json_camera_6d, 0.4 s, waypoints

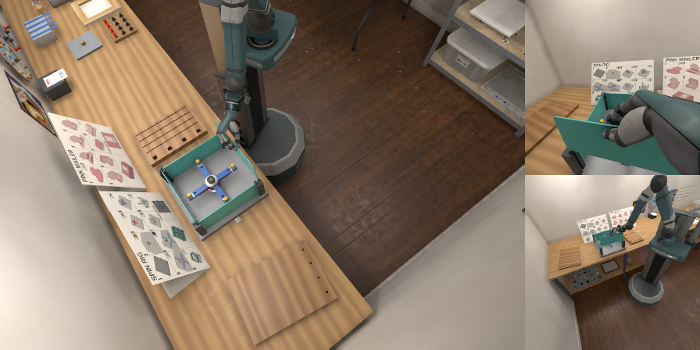R -102 -111 1217, 42 84 34, -86 49 -14, 0, tips 14 41 124, 23 53 126, 6 54 125. Base. Camera 2100, -8 -42 -90
{"arm": {"position": [-0.102, -0.111, 1.217], "rotation": [0.281, 0.235, -0.931, -0.862, 0.489, -0.136], "gripper": 0.000, "thumb": [0.014, 0.041, 0.124], "index": [0.023, 0.053, 0.126], "middle": [0.006, 0.054, 0.125]}, "base": [0.000, 0.000, 0.000]}

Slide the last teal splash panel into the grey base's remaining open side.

{"arm": {"position": [-0.093, -0.083, 1.279], "rotation": [0.284, 0.191, -0.940, -0.864, 0.475, -0.164], "gripper": 0.001, "thumb": [0.018, 0.061, 0.115], "index": [0.021, 0.041, 0.121], "middle": [0.006, 0.046, 0.120]}, "base": [0.000, 0.000, 0.000]}
